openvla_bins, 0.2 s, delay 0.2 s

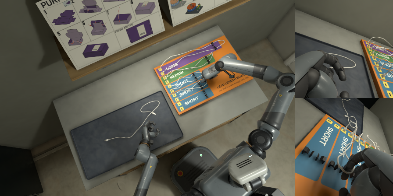R 393 -122 1528, 10 27 96, -96 27 2, 6, tips 17 31 108, 25 62 109, 6 44 75, -13 40 67. L 58 177 1433, 75 -28 59, 59 68 -44, 10, tips 17 -28 107, 26 -64 109, 6 -44 75, -13 -40 67. Base. Camera 1508, -5 -29 -96

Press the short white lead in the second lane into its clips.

129 127 122 133 139 166 17 128 128 128 128 128 128 128 128 128 128 128 128 128 128 128 128 128 128 27 128 128 128 128 128 128 128 128 128 128 128 128 128 128 128
